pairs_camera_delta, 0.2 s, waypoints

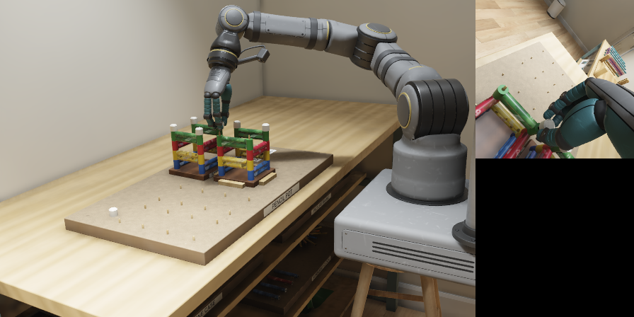R -36 -75 1138, 7 93 36, -45 35 -82, 13, tips 12 24 105, 18 50 106, 4 49 104. Base. Camera 1230, -5 -95 -31

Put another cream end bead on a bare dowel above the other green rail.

position x=-1 y=+2 z=-1 rotation rx=+0.2 ry=+0.9 rz=-2.7 grip=-1 thumb thumb_x=+0 thumb_y=+1 thumb_z=+0 index index_x=+0 index_y=+0 index_z=+0 middle middle_x=+0 middle_y=-1 middle_z=+0 | base forward=+0 left=+0 turn_left=+0.0
